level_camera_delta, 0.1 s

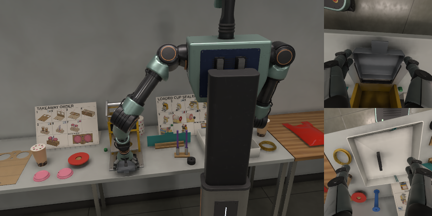R 447 771 1461, 0 100 0, -100 0 0, 126, tips 0 -75 146, 12 74 147, -12 74 147. L -241 968 1279, -4 96 27, -99 0 -14, 122, tips 0 70 145, 12 -68 147, -12 -69 147. Base. Camera 1760, -1 42 91, 100 3 0

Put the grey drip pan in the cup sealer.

L501500494500500500499t500499500i500500500m500500500
